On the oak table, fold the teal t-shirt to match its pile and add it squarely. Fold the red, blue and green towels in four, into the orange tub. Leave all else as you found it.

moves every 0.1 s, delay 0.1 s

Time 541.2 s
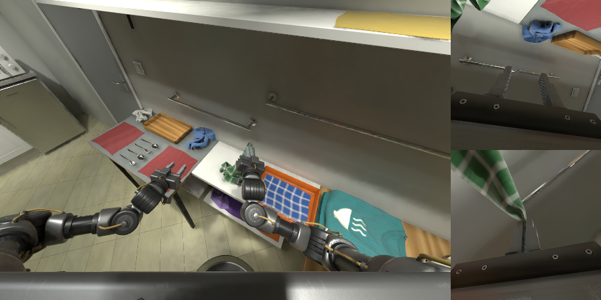C548 R526628369505507600406466507004e575639273 L446644356525534591404500527050e367608277 E500549

R496483498505499482500
R496482499504500481500e495500500
R497483499504500481500e493502496
R497482499504500481500e496501498
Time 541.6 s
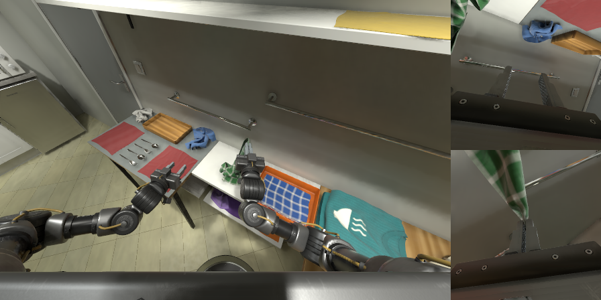C548 R525622369504500600401491504004e573640272 L446644356525534591404500527050e367608277 E500549

R496482498505499482500
R496481499505499482500
R497482499504499481500
R496481499504500481500
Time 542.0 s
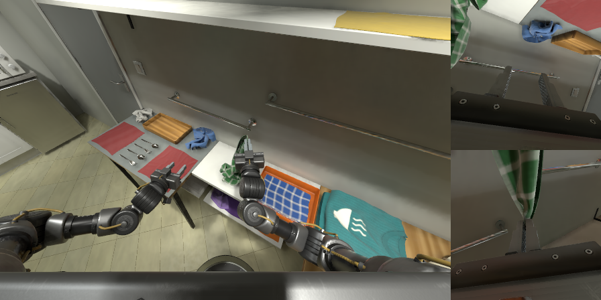C548 R523615368503493600401517504004e572640273 L446644356525534591404500527050e367608277 E500549

R496481498504501482500
R496480498503501482500e494499504
R496479498503502481500e491501500
R496479499503502481500e490500501
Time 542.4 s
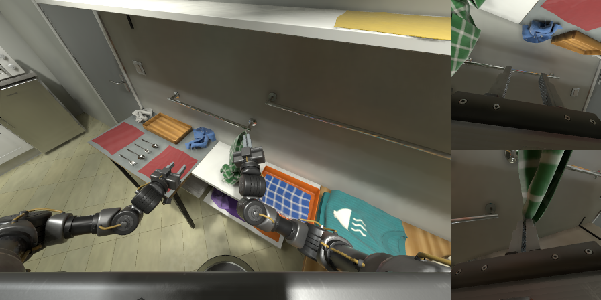C548 R522607368501488599409542506004e571639275 L446644356525534591404500527050e367608277 E500549

R496479499503502481500
R497479499503502482500
R496479498503503482500
R496479498503503482500
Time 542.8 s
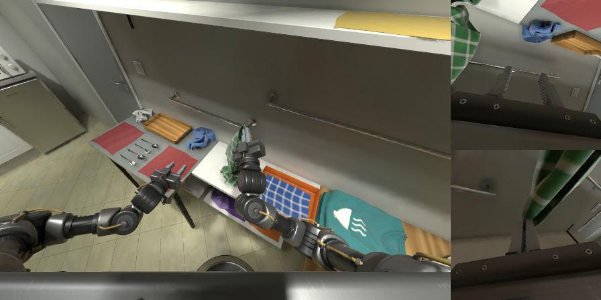C548 R520598367500485599423564510004e568638277 L446644356525534591404500527050e367608277 E500549

R496478498503502481500e491498505
R496478499503502481500e490500501
R496478499503502481500
R496478498503503482500
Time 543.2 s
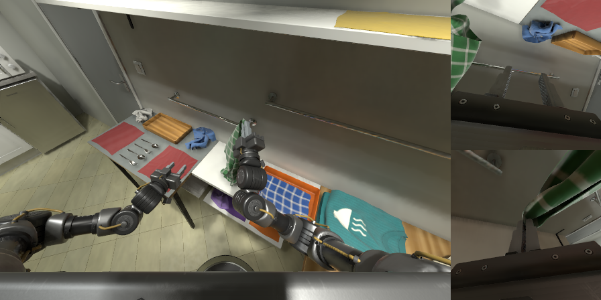C548 R518590367499481598443581515004e565638279 L446644356525534591404500527050e367608277 E500549

R496477498503503481500
R495478498503502481500
R495477499503502481500
R496477499503502482500
